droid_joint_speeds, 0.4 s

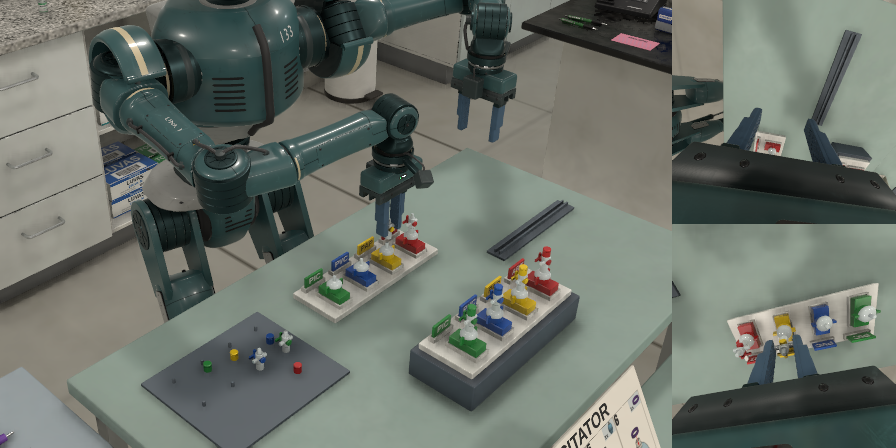R joints 81 -1 -82 87 -100 98 75, 397 89 98, 1 0 -100, 19 -98 0, 25. L joints 125 81 -111 124 -78 98 -36, 340 344 187, 0 -1 -100, 98 19 0, 60. Torso joints 420. Base. Camera 1382 -754 946, -67 50 -55, 59 81 1

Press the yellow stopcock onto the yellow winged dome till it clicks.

[-0.02, 0.01, -0.01, 0.00, -0.01, -0.02, -0.03, 0.86, 0.00, 0.00, 0.00, 0.00, 0.00, 0.00, 0.00, 0.45, 0.000, 0.000, 0.000, 0.000]
